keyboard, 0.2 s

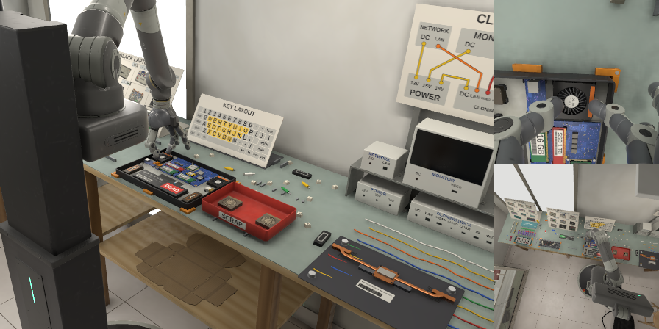R -272 726 1531, 0 100 1, 61 -1 79, 32, tips 0 -30 176, 30 99 175, 0 26 179, -30 99 174. Base. Camera 768, 2 45 89, 100 -6 0

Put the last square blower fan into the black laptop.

> thumb 0 -22 7 index 0 12 -9 middle 0 31 12 ring 0 12 -8
